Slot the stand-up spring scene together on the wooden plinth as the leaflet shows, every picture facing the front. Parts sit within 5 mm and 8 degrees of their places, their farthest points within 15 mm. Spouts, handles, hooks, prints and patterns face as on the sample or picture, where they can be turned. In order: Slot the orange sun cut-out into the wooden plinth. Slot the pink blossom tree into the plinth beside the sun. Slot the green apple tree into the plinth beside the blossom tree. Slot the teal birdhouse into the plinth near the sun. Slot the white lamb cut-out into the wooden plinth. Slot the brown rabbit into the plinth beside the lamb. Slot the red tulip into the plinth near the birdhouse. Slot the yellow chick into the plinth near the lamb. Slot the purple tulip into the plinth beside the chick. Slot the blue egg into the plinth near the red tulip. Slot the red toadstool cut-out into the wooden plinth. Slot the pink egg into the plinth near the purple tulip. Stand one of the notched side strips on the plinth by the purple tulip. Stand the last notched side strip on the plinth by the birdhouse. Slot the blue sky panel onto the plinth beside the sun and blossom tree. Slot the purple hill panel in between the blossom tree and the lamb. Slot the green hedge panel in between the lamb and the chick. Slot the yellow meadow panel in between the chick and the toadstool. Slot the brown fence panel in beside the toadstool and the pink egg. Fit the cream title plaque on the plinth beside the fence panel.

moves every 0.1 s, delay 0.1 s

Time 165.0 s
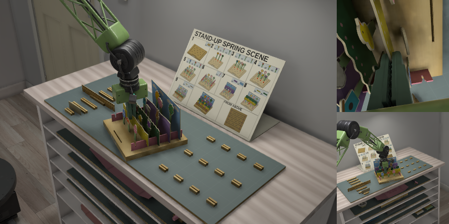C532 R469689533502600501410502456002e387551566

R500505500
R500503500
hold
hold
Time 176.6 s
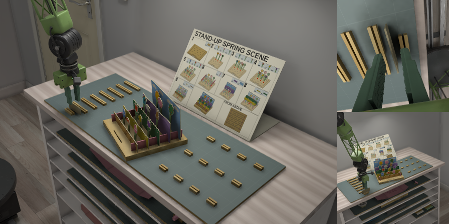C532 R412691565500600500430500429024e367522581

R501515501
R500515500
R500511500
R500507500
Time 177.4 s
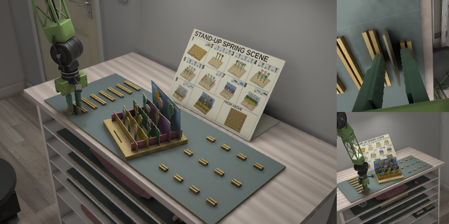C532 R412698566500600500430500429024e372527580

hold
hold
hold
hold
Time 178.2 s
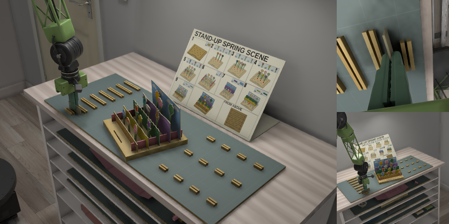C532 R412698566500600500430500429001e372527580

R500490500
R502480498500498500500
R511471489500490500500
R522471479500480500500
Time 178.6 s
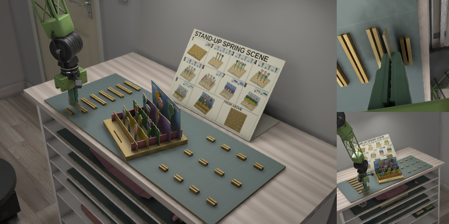C532 R414690564500600500435500424001e367523580

R523478477500470500500
R521487479500464500500
R520493481500462500500
R519494481500461500500
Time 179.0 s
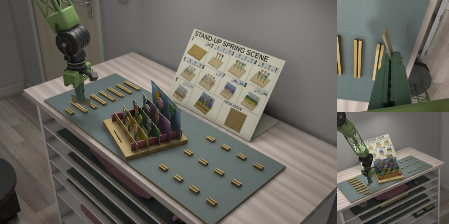C532 R422684555500600500472500404001e365522578

R519495481500460500500
R519496481500460500500
R519497481500461500500
R520497481500460499500
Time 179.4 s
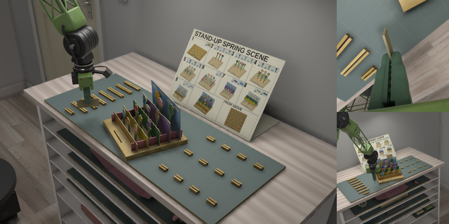C532 R431681546499600500537501407001e367526573

R520498481500460499500
R519499481500460500500
R519499481499460500500
R520499481499460499500
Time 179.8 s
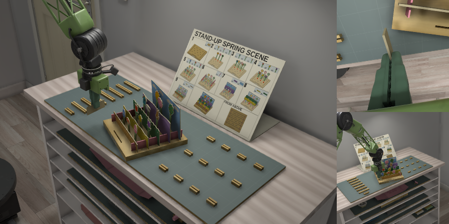C532 R438681539499600501579501439001e370529569

R520501481500460499500
R519501481500461500500
R519502481500461500500
R520504481500460500500
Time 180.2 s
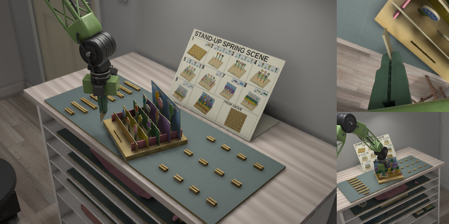C532 R448681529500600500600500501001e374536564

R523511477500464500500
R527518474500470499500
R521522480500482499500
R510520490500493499500
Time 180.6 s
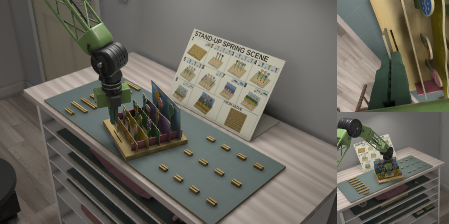C532 R457688519499600501590500543001e380547557

R502512498
hold
hold
hold
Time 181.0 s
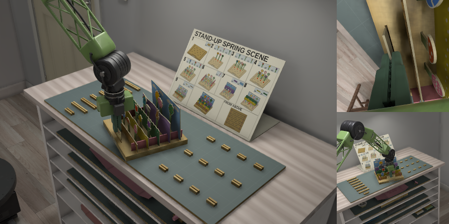C532 R458691519500600500590500544001e381550557

R500503500
R500505500
R500505500
R500504500
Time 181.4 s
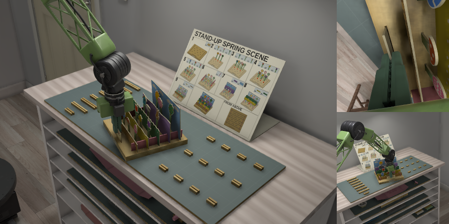C532 R458692519500600500590500544001e382550556

R500505500
R500506500
R500506500
R500507500
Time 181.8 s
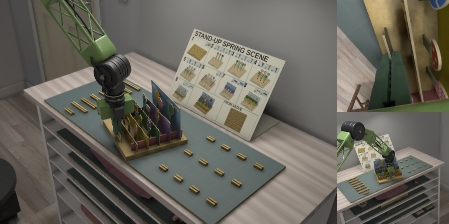C532 R458694519500600500590500544001e383552556

R500508500
R500506500
R500504500
hold
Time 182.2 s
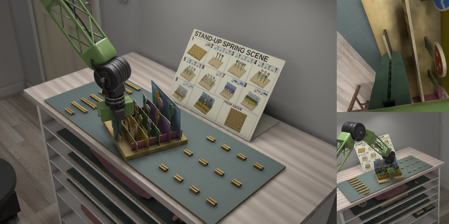C532 R458696519500600500590499544001e383553556

hold
R500502500
R500501500500500500510
R500501500500500500504
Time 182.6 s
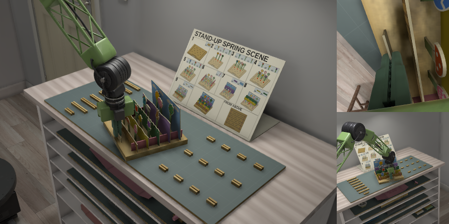C532 R458696519500600500590499544003e383553556

R500499499
R500490499
R500478500
R500464501
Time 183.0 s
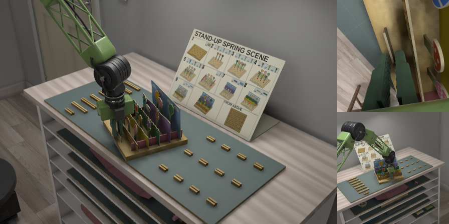C532 R458692519500600500590499544010e382550556

R500454500
R500447500
R500446500500500501540
R497447502500500501540
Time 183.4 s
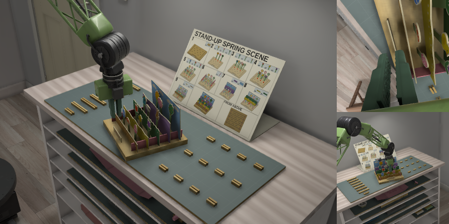C532 R458670519500600500590500544011e374539560

R493448503500500500540
R484453507500500500540
R476462511500500500540
R477475512500500500532
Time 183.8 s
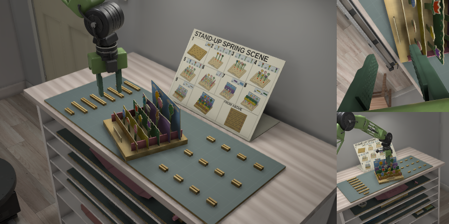C532 R453652521500600500590500544055e367529564

R482486509
R491495504
R497499501
hold
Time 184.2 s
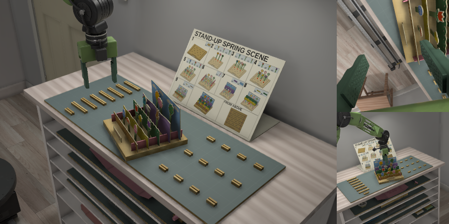C532 R447646524500600500590500544080e360521568

hold
hold
hold
hold
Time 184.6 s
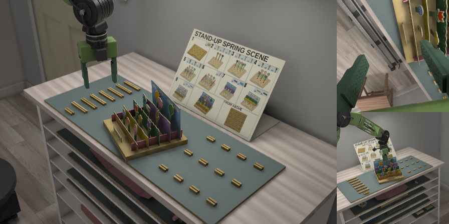C532 R447647524500600500590500544080e360521568

hold
hold
hold
hold
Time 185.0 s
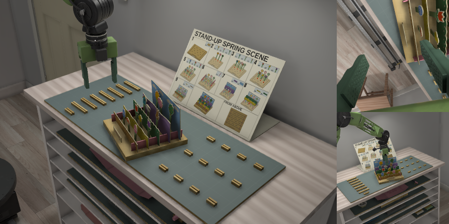C532 R447647524500600500590500544080e360521567

done
